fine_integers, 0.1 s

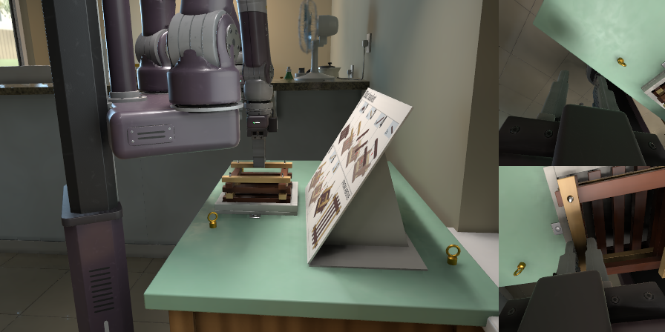R 260 40 85, 0 0 -100, -49 -87 0, 15. L 296 308 171, -1 -1 -100, -3 -100 1, 36. Base. Camera -151 -907 338, 36 90 -25, 92 -38 -2
25999,3992,8529,-30377,7907,12,1480,29595,30766,17088,31350,-475,-146,3580,0,0,0

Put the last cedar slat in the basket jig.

26009,4002,8067,-30361,7902,-1,0,29600,30756,17086,31364,-475,-150,3580,-3,-8,4
